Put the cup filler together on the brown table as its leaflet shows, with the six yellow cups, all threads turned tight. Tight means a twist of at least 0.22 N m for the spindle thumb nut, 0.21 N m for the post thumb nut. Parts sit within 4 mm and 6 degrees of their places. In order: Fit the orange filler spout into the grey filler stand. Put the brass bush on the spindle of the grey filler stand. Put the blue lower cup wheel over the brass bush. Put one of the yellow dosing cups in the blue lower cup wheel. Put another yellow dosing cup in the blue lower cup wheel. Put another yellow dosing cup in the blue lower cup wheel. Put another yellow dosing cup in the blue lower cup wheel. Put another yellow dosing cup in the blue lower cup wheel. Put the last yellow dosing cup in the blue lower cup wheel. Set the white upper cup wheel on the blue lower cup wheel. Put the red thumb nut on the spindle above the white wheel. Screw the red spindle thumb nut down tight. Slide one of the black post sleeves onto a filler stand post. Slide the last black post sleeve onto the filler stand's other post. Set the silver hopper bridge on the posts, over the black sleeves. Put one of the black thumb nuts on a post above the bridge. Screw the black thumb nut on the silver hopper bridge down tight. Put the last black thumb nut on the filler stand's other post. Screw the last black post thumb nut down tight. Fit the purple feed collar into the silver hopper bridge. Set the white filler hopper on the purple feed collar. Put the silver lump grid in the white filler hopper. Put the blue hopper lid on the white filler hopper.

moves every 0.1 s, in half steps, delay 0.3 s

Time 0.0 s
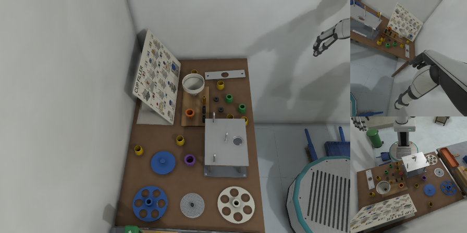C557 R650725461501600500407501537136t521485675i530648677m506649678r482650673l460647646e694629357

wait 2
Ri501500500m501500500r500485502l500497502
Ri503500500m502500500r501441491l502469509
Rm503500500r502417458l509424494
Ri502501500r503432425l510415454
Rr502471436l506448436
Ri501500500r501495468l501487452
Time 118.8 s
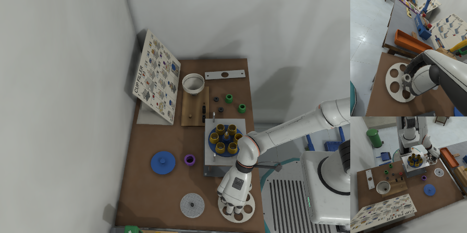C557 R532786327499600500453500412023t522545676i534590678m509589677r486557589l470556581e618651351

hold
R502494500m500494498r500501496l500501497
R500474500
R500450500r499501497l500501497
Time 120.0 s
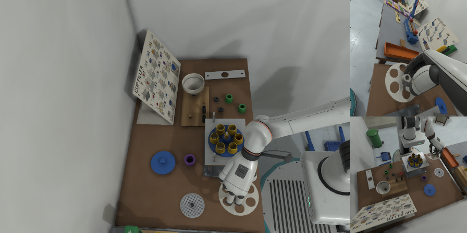C557 R532757329499600501441500419023t522544676i534590678m509588678r486560580l469559572e638649349

R493426572500524498500
R492442586500524500500
R488462597502524500500
R490478603502522498500
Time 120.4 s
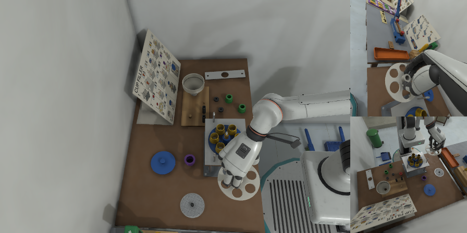C557 R531737339499600500428499431023t522544676i534590678m509588678r486560580l469559572e650650347

R489492607502522498500
R489498607502522498500
R490504602502520498500
R491510596502516498500
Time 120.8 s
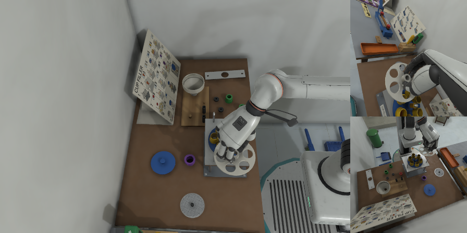C557 R529730359499600500417499444023t522544676i534590678m509588678r486560580l469559572e649650345

R493512576502510500500
R495512552504506500500
R499508526
hold
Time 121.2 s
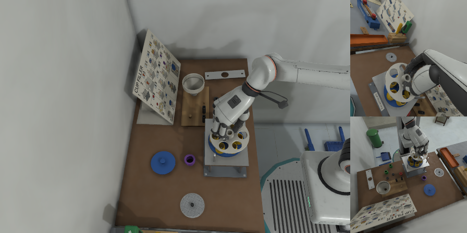C557 R527731380500600499410500456023t522544676i534590678m509588678r486560580l469559572e642649347

hold
hold
R500502500500502500500
R500506500500504500500
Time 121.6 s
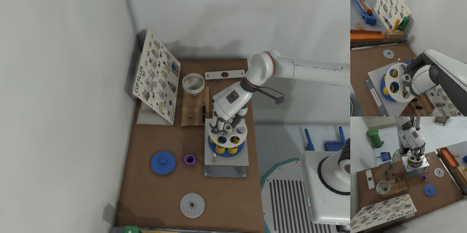C557 R527732385500600500409500458023t522544676i534590678m509588678r486560580l469559572e639649349

R500508500500504500500
R500510500t502513497i499493498r500501500
R500510500
R500510500
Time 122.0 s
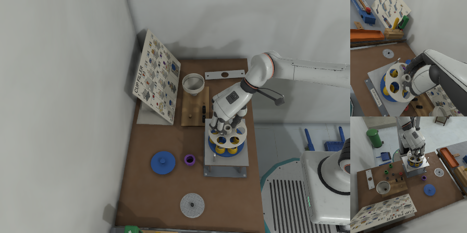C557 R527733385500600501409500459023t522544676i534590678m509588678r486560580l469559572e640649349

R502510500
R502510500
R502510500
R500508500
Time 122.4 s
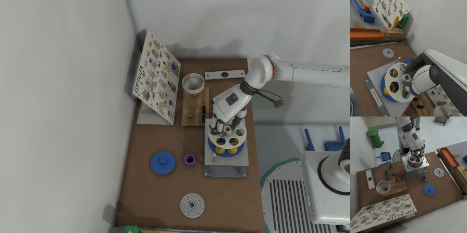C557 R526736385500600501408500460023t522544676i534590678m509588678r486561580l469559572e639649349

R500506500
R502504500
R502504500
R502504500
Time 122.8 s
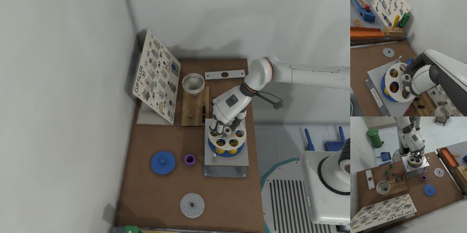C557 R526738385500600501408500460023t522544676i534590678m509588678r486561580l469559572e639649349

R500504500
R500506500
R502510500
R502510500
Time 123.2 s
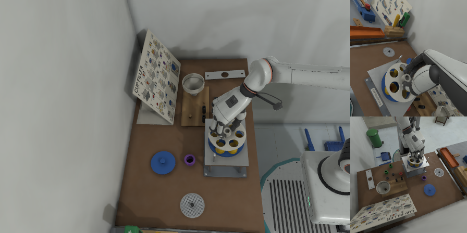C557 R527739385500600501408500460023t522545676i534590678m509588678r486561580l469559572e639649349

R502508500
R502510500
R502510500
R502510500
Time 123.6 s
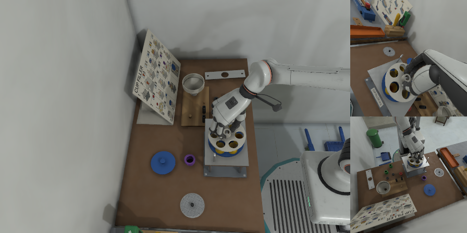C557 R526741385500600500408500460023t522545676i534590678m509588678r486561580l469559572e638649350

R502510500
R502510500
R500506500
R500504502
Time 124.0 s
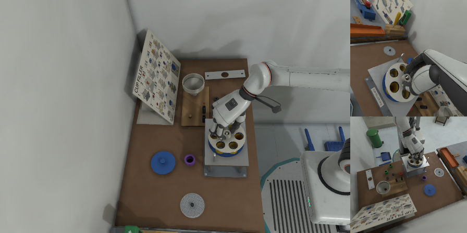C557 R526744385500600501409500460023t522545676i534590678m509588678r486561580l469559572e637649350

R502504500
R502502500
hold
hold
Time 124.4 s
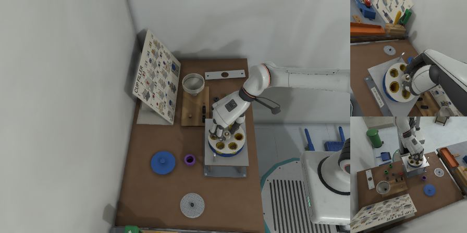C557 R526745385500600501409500460023t522545676i534590678m509588678r486561580l469559572e637649350

R502500500t501507498i499496499m500497499
Rt500501500i500499500m500499500
Rt500499500i500501500m500501500
Rt500498500i500502500m500502500
Rt500498500i500502500m500502500
Rt500497500i500502500m500503500
R500500500t500495500i500504500m500506500r500498503l500499502
Ri500503500m500505500r500499505l501497507
Rt499497500r500496507l500498505
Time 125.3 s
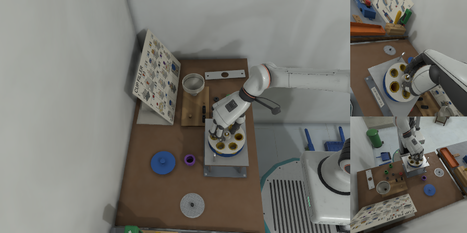C557 R526746385500600501408500460027t522543676i534593678m509590678r486561580l469559572e637649350

Rr500498508l502497505
R502492500i499500500r500499507l501498504
R502480500r500501505l501498504
R500468500r500500503
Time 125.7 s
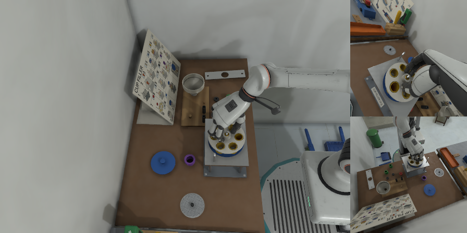C557 R526746385500600501408500460037t522537676i534596678m509596678r486558585l469557578e637649350

R500462500r500500502l500501502
R502468500
R502486500l500501502
hold
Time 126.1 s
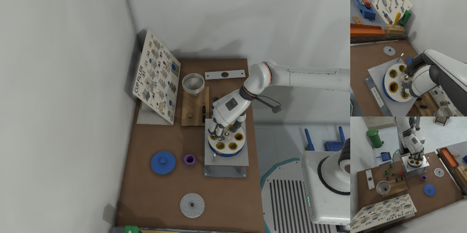C557 R526742385500600501408500460038t521537676i533596678m509596678r486557593l470554582e638649350

R500502500
hold
hold
hold
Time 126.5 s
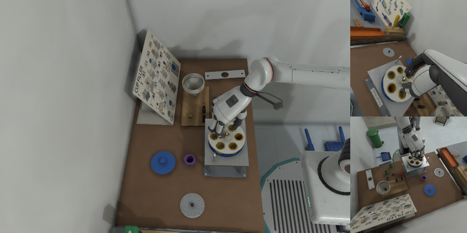C557 R527738385500600501408500460038t521537676i533596678m509596678r486557594l469555585e639649349

Rt500495502i500506502m499496498
Rt500481503i497522503m498479483
Rt500468502i493536501m498470459
Rt500457498i493541497m500476444
Rt500468496i492527495m501489456
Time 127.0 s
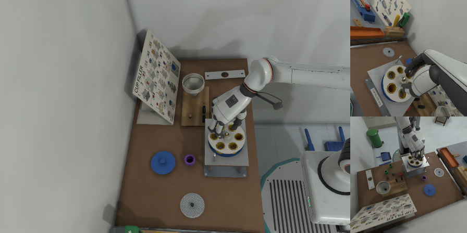C557 R526739385500600501408500460042t521533678i533601680m509593676r486557594l469555585e639649349

Rt500481496i494514496m502497473
Rm501499488
Rm500499494
hold
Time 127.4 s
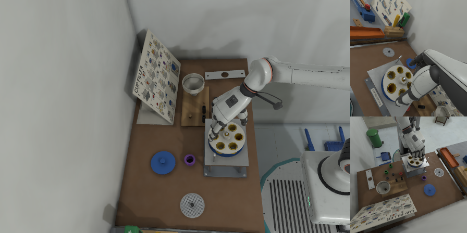C557 R526739385500600501408500460094t521488676i524645677m508563615r486557594l469555585e639649349

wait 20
R500498500500502500500t500502501i500499500
R500488504500508500500t500512502i500494502
R501474510502516500500t500517502i500489502
R500464518504524498500i500485501
